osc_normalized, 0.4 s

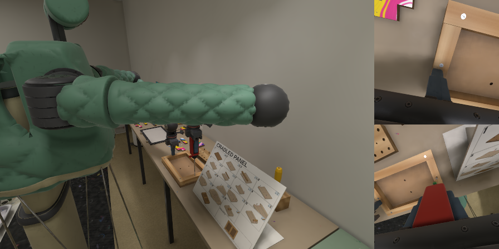R 562 74 1014, 0 0 -100, 2 -100 0, 42. L 502 347 851, 0 0 -100, 15 -99 0, 0. Base. Camera 250 -824 1515, 27 89 -36, 95 -31 -3

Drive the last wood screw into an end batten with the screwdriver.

[0.003, -0.002, -0.141, 0.000, 0.000, 0.000, 0.42, 0.000, 0.000, 0.000, 0.000, 0.000, 0.000, 1.00, 0.000, 0.000, 0.000]
